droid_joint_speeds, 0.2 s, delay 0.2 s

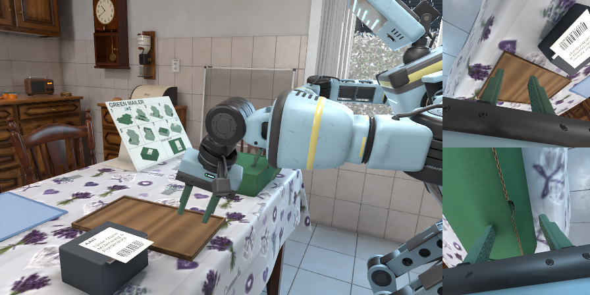R joints 122 0 -106 87 -112 76 7, 540 63 70, 42 -4 -91, -90 8 -42, 71. L joints 98 74 -64 76 -89 71 -74, 570 564 125, 37 -13 -92, 90 31 32, 40. Torso joints 370. Base. Camera 334 1073 394, 33 -91 -24, -94 -35 3

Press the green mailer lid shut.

[0.00, 0.00, 0.00, 0.00, 0.00, 0.00, 0.00, 0.37, -0.45, 0.17, 0.06, -0.32, 0.64, -1.02, -1.46, 0.64, 0.000, 0.000, 0.000, 0.00]
